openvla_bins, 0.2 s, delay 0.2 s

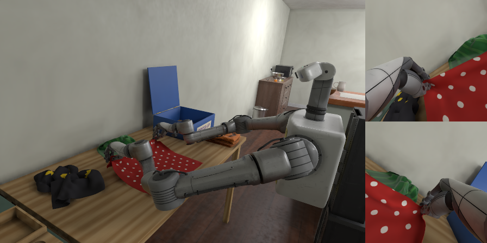R -167 100 1513, -52 69 50, -70 -68 22, 0, tips 17 44 135, 26 56 136, 8 58 135, -12 51 131. L -350 187 1204, -52 69 50, 70 68 -22, 0, tips 19 -50 132, 26 -61 136, 7 -59 136, -11 -53 132. Base. Camera 1426, 7 -95 -31

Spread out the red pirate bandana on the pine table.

129 139 130 125 129 125 0 128 128 128 128 128 128 128 128 128 128 128 128 129 138 130 126 128 126 0 128 128 128 128 128 128 128 128 128 128 128 128 128 128 128
